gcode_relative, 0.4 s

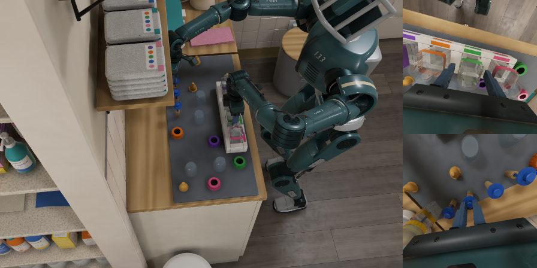R 617 -83 982, -1 0 -100, 24 97 -1, 14. L 406 108 975, 1 0 -100, -2 100 0, 66. Base. Camera 627 984 2290, -6 -52 -85, -100 9 1

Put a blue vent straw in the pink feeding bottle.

T1 G91 G1 X-1.1 Y1.8 Z50.1 A0.0 B0.0 C0.0 S8.5
T2 G91 G1 X14.6 Y18.0 Z55.7
